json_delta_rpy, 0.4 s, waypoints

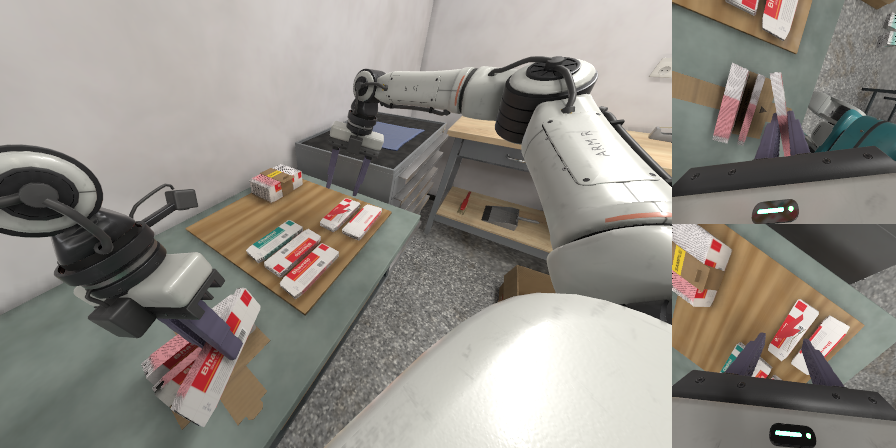R 587 -403 981, 16 16 -97, -70 -68 -22, 68. L 339 -2 978, -18 -18 -97, -69 -68 25, 14. Base. Camera 139 -50 1314, 62 -46 -64, -59 -81 0

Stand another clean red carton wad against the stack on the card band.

{"right": {"position": {"x": -43.9, "y": -67.3, "z": -25.4}, "rotation": {"roll": -7.1, "pitch": 7.4, "yaw": -19.6}}, "left": {"position": {"x": 9.3, "y": 21.5, "z": -7.5}, "rotation": {"roll": 6.9, "pitch": -6.9, "yaw": -20.3}, "grip": 0.09}, "base": {"forward": -0.1, "left": 0.0, "turn_left": 0.0}}
